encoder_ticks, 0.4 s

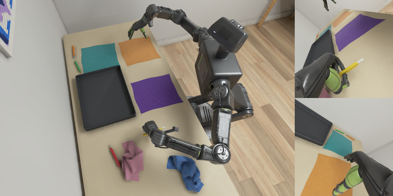R joints 79 65 -50 106 71 -90 34, 500 -337 953, 0 0 -100, 100 0 0, 96, tips 15 -12 123, 21 106 124, 4 106 125, -13 107 122, -28 104 102. L joints 51 76 -44 99 111 -76 -53, 424 345 822, 0 0 -100, -34 94 0, 4, tips 18 -31 107, 19 -56 109, 6 -44 67, -10 -40 60, -21 -39 54. Torso joints 259. Base. Camera 471 728 1835, -2 -52 -85, -100 3 0
2947,2784,1478,3249,2853,1023,2434,96,15,-12,123,21,106,124,4,106,125,-13,107,122,-28,104,102,2630,2909,1553,3172,3316,1181,1450,4,18,-31,107,19,-56,109,6,-44,67,-10,-40,60,-21,-39,54,259,0,0,2048

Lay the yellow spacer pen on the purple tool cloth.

2947,2785,1478,3248,2853,1023,2433,96,15,-12,123,21,106,124,4,106,125,-13,107,122,-28,104,102,2654,2909,1545,3312,3182,1276,1782,0,18,-33,105,20,-50,106,6,-44,64,-10,-40,59,-21,-40,52,259,0,0,2048
